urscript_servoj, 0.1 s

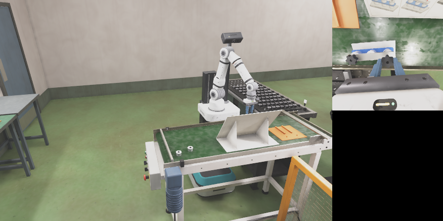R joints -24 6 130 0 44 -163, 395 146 132, 1 0 -100, 11 -99 0, 32. Torso joints 580. Base. Camera 1935 -857 932, -90 17 -41, 20 98 -3
servoj([-0.4121, 0.1044, 2.2666, -0.0012, 0.7622, -2.8373])
rq_move(180)
set_torso([0.580])
set_base([0.000, 0.000, 0.0000])

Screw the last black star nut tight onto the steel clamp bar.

servoj([-0.4125, 0.1121, 2.2716, -0.0032, 0.7503, -2.8326])
rq_move(210)
set_base([0.000, 0.000, -0.0001])
